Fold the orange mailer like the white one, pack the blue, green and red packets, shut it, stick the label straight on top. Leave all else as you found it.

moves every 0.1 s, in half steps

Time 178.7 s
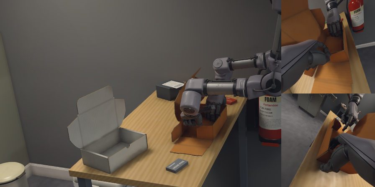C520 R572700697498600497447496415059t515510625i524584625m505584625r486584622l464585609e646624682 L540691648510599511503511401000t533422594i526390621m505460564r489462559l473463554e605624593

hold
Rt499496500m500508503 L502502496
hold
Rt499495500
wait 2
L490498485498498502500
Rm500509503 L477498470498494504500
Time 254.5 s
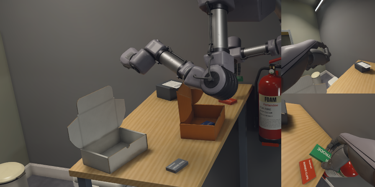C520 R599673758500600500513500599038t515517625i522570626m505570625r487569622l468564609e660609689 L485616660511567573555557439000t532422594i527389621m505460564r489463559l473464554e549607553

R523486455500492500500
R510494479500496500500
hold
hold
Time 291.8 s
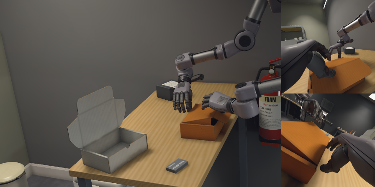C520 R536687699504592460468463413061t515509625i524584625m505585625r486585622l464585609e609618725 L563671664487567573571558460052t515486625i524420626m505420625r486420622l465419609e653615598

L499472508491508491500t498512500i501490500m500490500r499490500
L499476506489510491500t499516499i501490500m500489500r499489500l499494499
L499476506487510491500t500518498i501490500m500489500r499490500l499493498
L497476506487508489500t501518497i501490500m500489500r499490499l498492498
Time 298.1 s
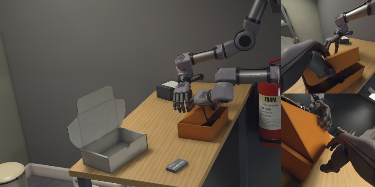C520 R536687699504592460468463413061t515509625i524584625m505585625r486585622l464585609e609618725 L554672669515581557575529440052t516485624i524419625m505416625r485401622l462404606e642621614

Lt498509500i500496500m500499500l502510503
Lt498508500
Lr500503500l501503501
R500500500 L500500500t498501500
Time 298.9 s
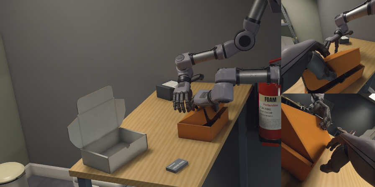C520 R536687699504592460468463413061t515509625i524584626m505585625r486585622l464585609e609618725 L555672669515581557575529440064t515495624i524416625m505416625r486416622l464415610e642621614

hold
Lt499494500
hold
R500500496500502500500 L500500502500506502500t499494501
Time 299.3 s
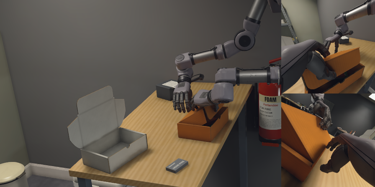C520 R536687699504592460468463413061t515509625i524584626m505585625r486585622l464585609e609618725 L555672669515581557575529440062t515493624i524416625m505416625r486416622l464415610e642622614

R497500488500506500500 L500502504502514504500t499494501
R494500483500508500500 L500506504502514504500
R494500479500510500500 L502510502503508506500
R494502479500510500500 L502510502
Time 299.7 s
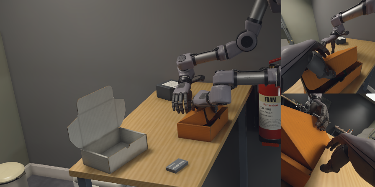C520 R534687696501592460462463415060t515509625i524584625m505585625r486585622l464585609e611618722 L555674669516580557569532435060t514490625i524416625m505416625r486416622l464415610e639622612

R496502480500510500500i500502500 L502506500502500502500
R497502486 Lt500496499
hold
R500500498500500500500
Lt500497500
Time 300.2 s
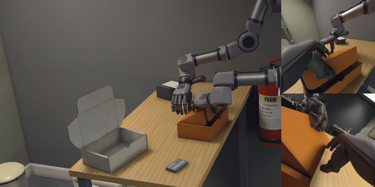C520 R534687694499592460459463417061t515509625i524584626m505585625r486585622l464585609e612618720 L555674669516580558569533435059t515490624i524416625m505416625r486415622l464415610e639622612

Lt500497500
L500504500500500502500
Ri500502500 L502508500502500504500r500501499
L506512497502500504500t500497500
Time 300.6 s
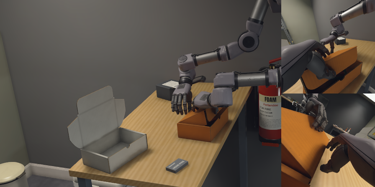C520 R534687693499592460459463417061t515509625i524584626m505585625r486585622l464585609e612618720 L555675669515580558568535436059t515490624i524416625m505416625r486415621l464415610e639622611

L508516497502500504500t500498500
L508516497
L508516497r500502501
Ri500502499 L506512497r500503501
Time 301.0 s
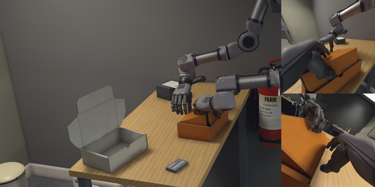C520 R534687693499592460459463417061t515509625i524585626m505585625r486585622l464585609e612618720 L557678668513580559568537436061t515491624i524416625m505415625r486413621l464415610e640622610

hold
Lt500496500r500505501
Ri500502500
R502500500
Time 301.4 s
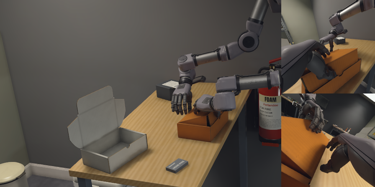C520 R534687693499592460459463417061t515509625i524586625m505585625r486585622l464585609e612618720 L557678668513580559568537436061t515492624i524416625m505415625r486413622l464415610e640622610

L504504498498502500500r501506500
Ri500501501 L507504493496502504500
L513504487493502509500
L516504482491502511500t499496500r501507499
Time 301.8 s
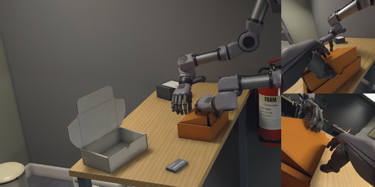C520 R534687693500592460459463417062t515509625i524587626m505585625r486585622l464585609e612618720 L558678666509582556565538434058t515489624i524416625m505415625r486414622l464415610e642621609

Ri500499500 L514508484487504511500t499499500
Ri500498500 L511512489481506512500r501507499
L509514493477506510500t499500500
L508516495475504507500t500501500
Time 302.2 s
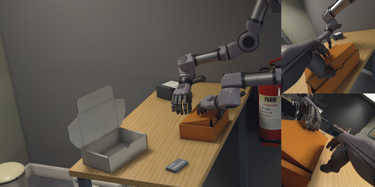C520 R534687693500592460459463416061t515509625i524585626m505585625r486585622l464585609e612618720 L560680664503589545559535427055t517486624i524416625m505415625r486417621l464415610e646620611

L508516495480504504500t499504500
L506512495490502501500t497506500m500502500r500504500
L502504498t499503500r500503501
Lt500501500
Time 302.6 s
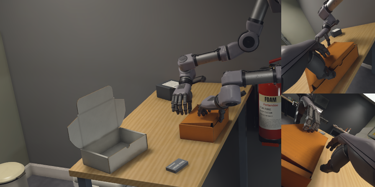C520 R534687693500592460459463416061t515509625i524585626m505585625r486585622l464585609e612618720 L560682663502592539558531424060t515491624i524416625m505416625r486418622l464415610e647620615

Lr500502501
L502506500496500500500r500501500
L504512500492502503500m500499500
L504514500490502503500r500500499
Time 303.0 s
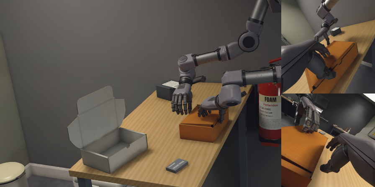C520 R534687693500592460459463416061t515509625i524585626m505585625r486585622l464585609e612618720 L561683663501593536557529423060t515491624i524416625m505416625r486418622l464415610e647620616

L502514500490500501500r500499500
L502510500490500501500
hold
L500504500m500501500r500499500
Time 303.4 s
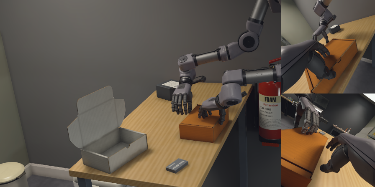C520 R534687693500592460459463416061t515509625i524585626m505585625r486585622l464585609e612618720 L561685663500595531556526421060t515491624i524416625m505415625r486417622l464415610e648620620

hold
L500502500
L500500500
R496492504 L500490496m500502500r500499500
R495480509 L497478492
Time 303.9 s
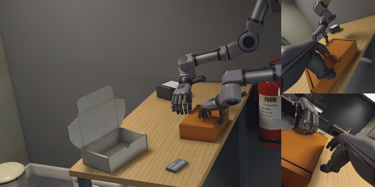C520 R534687694500592460459463416061t515509625i524585626m505585625r486585622l464585609e612618720 L561684662500595531556525421060t515491624i524416625m505416625r486416622l464415610e648620620

R490464517 L493462487
R488454523 L490448481m500499500
R488456523 L490450483m500499500
R493470515 L493466489
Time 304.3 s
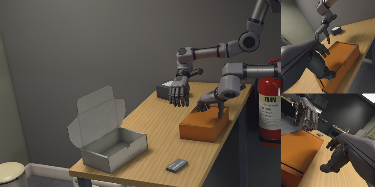C520 R531678698499592460459463416061t515509625i524585626m505585625r486585622l464585609e613619721 L559675659500595530556525421060t515491624i524416625m505416625r486416622l464415610e649619616

R497486508 L497484494
hold
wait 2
Rt500499500i500501500
Rt500495501i500505501m500489496r500495499l500499500
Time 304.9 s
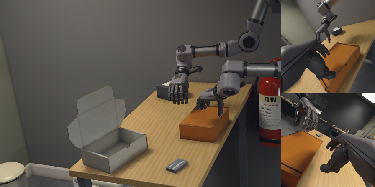C520 R531676699500592460459463416061t515509625i524585626m505585625r486585622l464585609e613619721 L559673658500595531556525421060t515491624i524416625m505416625r486416622l464415610e649619615

Rt500488501i501512501m500474484r502477491l503485500
Rt500483499i501515499m500463462r503458469l508463488
Rt500485498i501513498m500473458r502464453l509455464
Rm500488469r501482461l505472454
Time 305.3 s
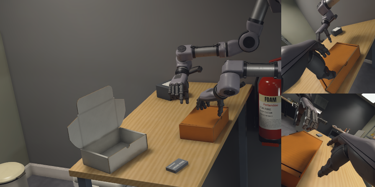C520 R531676699500592460459463416067t515492624i526602625m505546588r489543590l472545594e613619721 L559673658500595531556525421060t515491624i524416625m505416625r486416622l464415610e649619615

Rr500496480l501492468
Rr500499493l499501486
Rr500501495l500501495
Lt503498501i500497500
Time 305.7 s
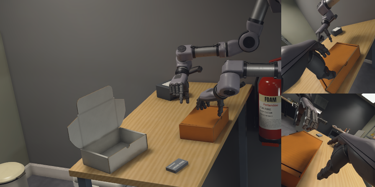C520 R531676699500592460459463416071t515488623i526605625m505544575r489539568l473537561e613619721 L559673658500595531556525421060t515491624i524416625m505416625r486416622l464415610e649619615

Lt527484500i501488499m500491501r500497500
Lt550460488i503467492m500468500r498481499l499495498
Lt549439470i505450477m500447488r496459491l496483493
Lt520430456i504461478m500447477r495453483l494473486
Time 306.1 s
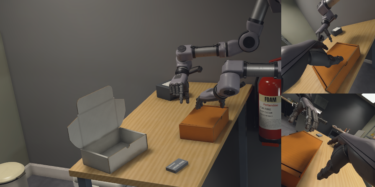C520 R531676699500592460459463416071t515488623i526605625m505544575r489540566l473538560e613619721 L559673658500595531556525421057t566453613i527381617m505382624r484393620l462408607e649619615

Lt490444463i503478482m500471483r497468483l493470479
Lt484470480i501491491m500488491
Lt491490494i500498498m500495496r499492492l499494494
Lt495501504i499506506m500518513r500502502l500499498
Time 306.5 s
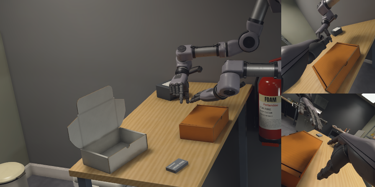C520 R531676699500592460459463416071t515488623i526605625m505544575r489540566l473538560e613619721 L559673658500595531556525421030t560399576i530358599m505350605r480360602l456380588e649619615

Lt492509511i498516514m500570519r505546519l504520513
Lt484516515i498521516m500603485r508593500l513561510
Lt477518512i497522514m500582447r507590458l516580477
Lt483512506m500535443r503549438l511556454
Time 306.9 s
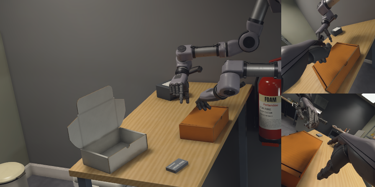C520 R531676699500592460459463416071t515488623i526605625m505544575r489540566l473538560e613619721 L559673658500595531556525421000t543414592i527381617m505455595r489452600l470445597e649619615

Lt491507502
Lt497504503i500504502
Lt498502501m500500497l500500495
Lt498501501l500499495
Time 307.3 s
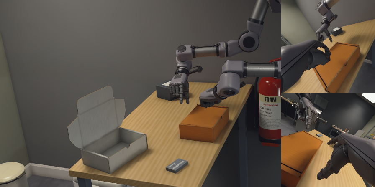C520 R531676699500592460459463416071t515488623i526605625m505544575r489540566l473538560e613619721 L559673658500595531556525421000t534422595i527389621m505460565r489462559l473465558e649619615

hold
hold
Lt500500499
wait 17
R505494514500508500500t501507502i500498501 L482500502500506502500
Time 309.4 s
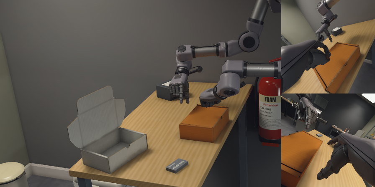C520 R531676699500592460459463416071t515488623i526605625m505544575r489540566l473538560e613619721 L559673658500595531556525421000t532422594i526390621m505460564r489462559l473464554e649619615

R511490529500518502500t500511502i499495501 L460500502498514502500
R518486542500528502500t500513501i499492501 L432502503494522505500
R522482552500534502500t500512500i499491500 L410502505493530507500
R522480556498536504500t500510500i499491500 L400502506493532507500
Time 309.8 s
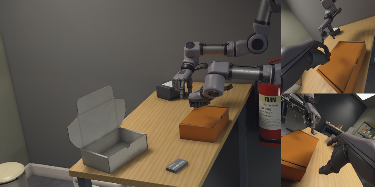C520 R534673707491592461444463426052t515502624i525596626m505544575r489540566l473538560e625623723 L545673659501596527542524413000t532422594i526390621m505460564r489462559l473464554e631624613

R524480556498538504500t500510500i499491500 L400500506493532507500
R524482556498538504500t500511500i499490500 L424502504494526505500
R524482554498536504500t500511500i499489500 L450500501496516502500
R524480556498536502500t500510500i499489500 L476500501496508502500
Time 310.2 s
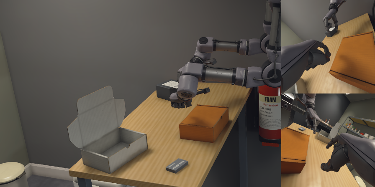C520 R539669720478591465427460444033t515515625i524583626m505544575r489540566l473538560e641625728 L528673660503597523524522405000t532422594i526390621m505460564r489462559l473464554e609624615

R522480554498538502500t500508500i499490500 L494500501498502502500
R520480552498538504500t500506500i499490500
R520482552500538504500t500504499i499492499m500500499r500500499l500500499
R520480552498538502500t500498500i500498500r500499500l500500499
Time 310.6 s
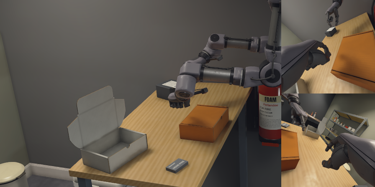C520 R543664732467590472415458467018t515524624i523570626m505544574r489540566l473538559e655624730 L528673660502597523523522405000t532422594i526390621m505460564r489462559l473464554e608624616

R517480550498536502500t500501500i500499500l500500501
R515482549498536504500t500509498i499490497m500500499r500500499l500500499 L500500500
R515482547498536504500t500501500i500499500m500500501r500501500l500500501
R515484545498536502500m500500501
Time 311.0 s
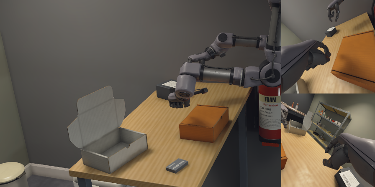C520 R546660743458589480411456492010t515528623i522564624m505544574r489540565l473538559e664622730 L528673660502597523523522405000t532422594i526390621m505460564r489462559l473464554e608624616

R513484545498538502500t500496501r500500501l500500501
R512486541498538502500
R512488539498538502500
R510490537500538504500
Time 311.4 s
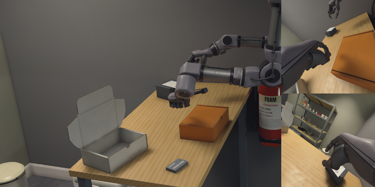C520 R549656753452587491413454518017t515524624i522568626m505544575r489540566l473538560e668621725 L528673660502597523523522405000t532422594i526390621m505460564r489462559l473464554e608624616

R508492535500538504500
R507496531500538504500
R509498529500538504500
R509502525500536504500
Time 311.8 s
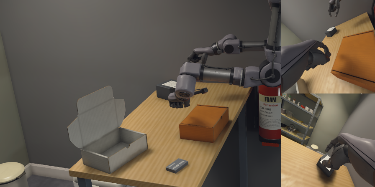C520 R551654761449586504423452541017t515524624i522569626m505544575r489540566l473538560e669620718 L528673660502597523523521405000t532422594i526390621m505460564r489462559l473464554e608624616

R506504521501534506500
R504506516501532508500
R503508512501530508500
R503510512501530510500
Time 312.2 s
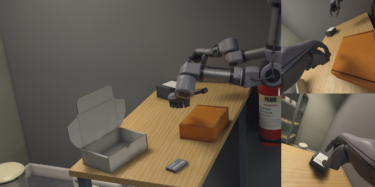C520 R552656765448583517437448558017t515524624i522569626m505544575r489540566l473538560e669620719 L528673660502597523523521405000t532422594i526390621m505460564r489462559l473464554e608624616

R503512514501534512500
R505516512501536514500
R505518508503534514500
R505520508504532516500
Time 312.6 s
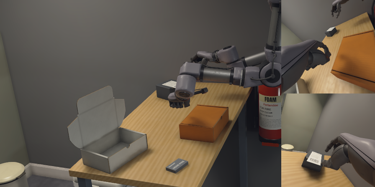C520 R553659768447578533459442570017t515524624i522569626m505544575r489540566l473538560e667621719 L528673660502597523523521405000t532422594i526390621m505460564r489462559l473464554e608624616

R505524506504534516500
R506526503504532516500
R504522502501528514500
R504516504501520510500
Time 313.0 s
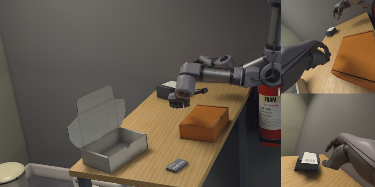C520 R555664769447571547483437576017t515524624i522569626m505544575r489540566l473538560e660622716 L528673660502597523523521405000t532422594i526390621m505460564r489462559l473464554e608624616

hold
R502504500500502502500
hold
hold
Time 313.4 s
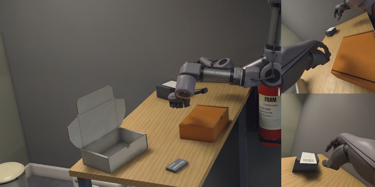C520 R555665770448569549488436576017t515524624i522569626m505544575r489540566l473538560e659622716 L528673660502597523523521405000t532422594i526390621m505460564r489462559l473464554e608624616

B503501498
B514506492
B529512483
B540517476
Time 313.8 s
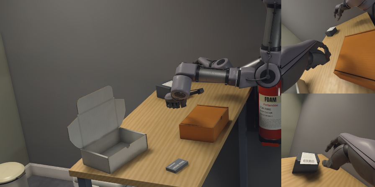C520 R552665771449569551489436576017t515524624i522569626m505544575r489540566l473538560e654622714 L522674661503597522521521405000t532422594i526390621m505460564r489462559l473464554e601624616

B545519473
B543518475
B531513482
R504500502 B515507491
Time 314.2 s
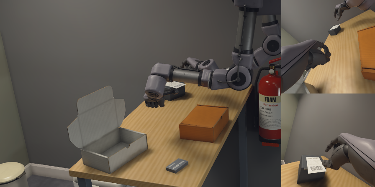C520 R539665774452569554495436577017t515524624i522569626m505544575r489540566l473538560e638622710 L501673667504597522514521403000t532422594i526390621m505460564r489462559l473464554e578624616

hold
hold
hold
hold
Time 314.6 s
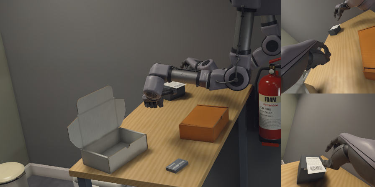C520 R539665774453569554495436577017t515524624i522569626m505544575r489540566l473538560e637622710 L501673667505597522513521403000t532422594i526390621m505460564r489462559l473464554e577624616

hold
hold
hold
R500500498
hold
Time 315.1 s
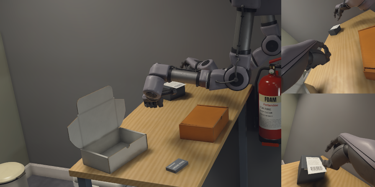C520 R539665774453569554495436577017t515524624i522569626m505544575r489540566l473538560e637622710 L501673667505597522513521403000t532422594i526390621m505460564r489462559l473464554e577624616

hold
hold
R502514498505500506500
R503530494511500509500
R505548491518500514500
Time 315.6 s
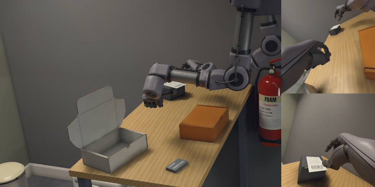C520 R540668773451565557497433574017t515524624i522569626m505544575r489540566l473538560e637623711 L501673667505597522513521403000t532422594i526390621m505460564r489462559l473464554e577624616

R503560492520502518500
R504560496513500513500
R500554498
R496544504500500502500
